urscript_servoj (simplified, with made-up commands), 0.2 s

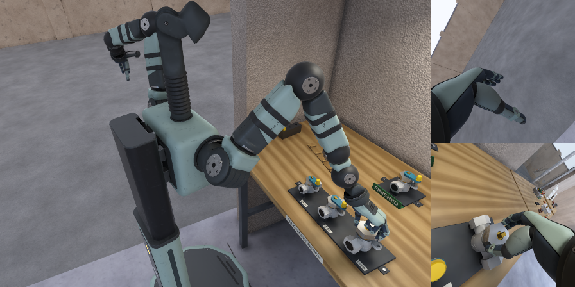R joints 143 9 -29 124 14 8 43, 387 -477 90, 0 0 -100, 33 -94 0, 45, tips 17 10 105, 21 68 105, 5 67 105, -8 36 47. L joints 167 10 -115 111 -43 -23 -7, 76 629 320, 0 3 -100, -31 -95 -3, 81, tips 13 10 103, 18 -89 104, 3 -89 105, -11 -90 102. Torso joints 719. Base. Camera -239 -703 810, 41 70 -58, 84 -54 -7
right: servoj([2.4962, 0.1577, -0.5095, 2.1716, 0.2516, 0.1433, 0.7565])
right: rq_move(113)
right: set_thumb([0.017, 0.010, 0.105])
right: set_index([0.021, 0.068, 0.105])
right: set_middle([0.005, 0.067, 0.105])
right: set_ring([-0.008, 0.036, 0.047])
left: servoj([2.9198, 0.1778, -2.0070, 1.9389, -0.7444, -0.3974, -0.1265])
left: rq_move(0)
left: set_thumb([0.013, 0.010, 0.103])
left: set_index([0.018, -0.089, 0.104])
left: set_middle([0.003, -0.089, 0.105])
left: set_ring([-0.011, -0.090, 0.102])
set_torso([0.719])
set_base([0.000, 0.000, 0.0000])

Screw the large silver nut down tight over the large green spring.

right: servoj([2.4146, 0.0978, -0.4177, 2.0317, 0.4400, -0.2237, 1.2244])
right: rq_move(160)
right: set_thumb([0.015, 0.049, 0.092])
right: set_index([0.018, 0.045, 0.100])
right: set_middle([0.005, 0.047, 0.098])
left: servoj([2.9239, 0.1794, -2.0111, 1.9390, -0.7455, -0.3979, -0.1304])
